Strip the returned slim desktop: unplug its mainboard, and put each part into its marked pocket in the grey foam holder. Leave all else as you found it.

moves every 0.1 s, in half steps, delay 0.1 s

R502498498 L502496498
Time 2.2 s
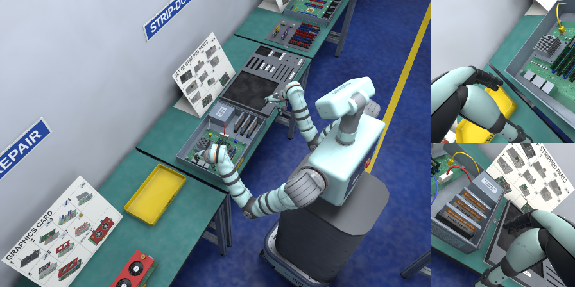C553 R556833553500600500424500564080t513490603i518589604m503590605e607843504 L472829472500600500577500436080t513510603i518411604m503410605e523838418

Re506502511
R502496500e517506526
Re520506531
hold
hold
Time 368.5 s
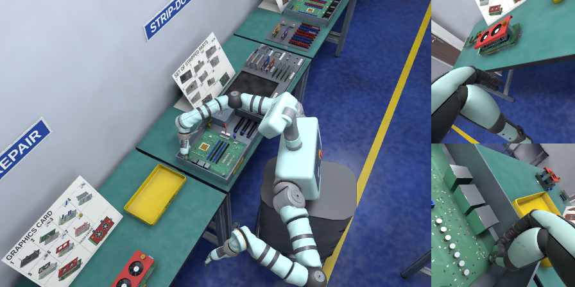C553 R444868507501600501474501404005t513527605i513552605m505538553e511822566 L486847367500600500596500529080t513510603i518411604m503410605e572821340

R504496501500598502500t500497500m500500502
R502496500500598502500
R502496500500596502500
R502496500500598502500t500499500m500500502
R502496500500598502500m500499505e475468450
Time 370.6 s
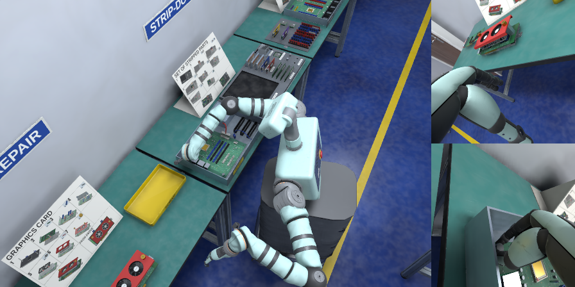C553 R444868506500600500470500595001t513530604i513550605m505537560e504800533 L486847367500600500596500529080t513510603i518411604m503410605e572821340

R502498502500440500500m500500497
R502498502500416500500
R504498503498406500500
R504498501498402500500m500500498
R502498500498402500500
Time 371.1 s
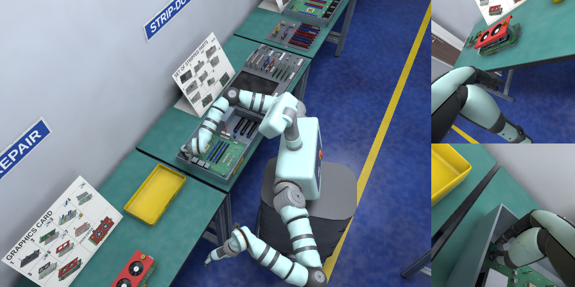C553 R444868507500600500420500560001t512529605i514550605m505537556e506801550 L486847367500600500596500529080t513510603i518411604m503410605e572821340

R502498500498402500500e528530575
R504498501498402500500t503511496i501489496m500500498
R504498501498404500500
R504500501498402500500
R502500502498402500500
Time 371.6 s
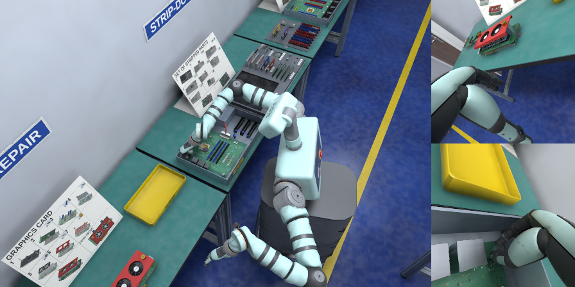C553 R444867507501600501404501472001t512530604i514550606m505537554e513808570 L486847367500600500596500529080t513510603i518411604m503410605e572821340

R502498502498404500500
R502498500498404500500
R502498500498402500500
R502498500498406500500
R504496499498428500500
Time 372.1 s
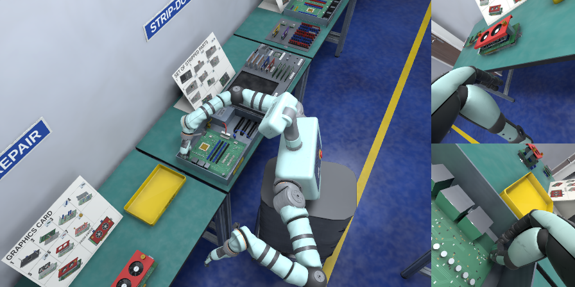C553 R444867507500600501465501406001t513530604i514550606m505537553e512821568 L486847367500600500596500529080t513510603i518411604m503410605e572821340

R504494499498452500500
R504490501500476500500
R504486501
R504480501
R504478503
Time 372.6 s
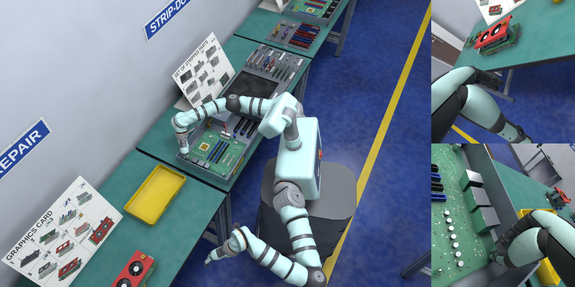C553 R444866507500600499504499400001t513529604i514550605m505537553e508823558 L486847367500600500596500529080t513510603i518411604m503410605e572821340

R502480502
R502484500
R502490500
hold
R504496501
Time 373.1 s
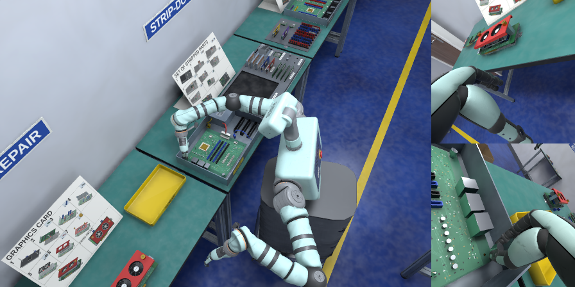C553 R444862507500600500504500400001t513529604i514550605m505537553e507821558 L486847367500600500596500529080t513510603i518411604m503410605e572821340

hold
R504496503500502500500
R502494502500508500500
R502490500500516500500
R504484501500530500500
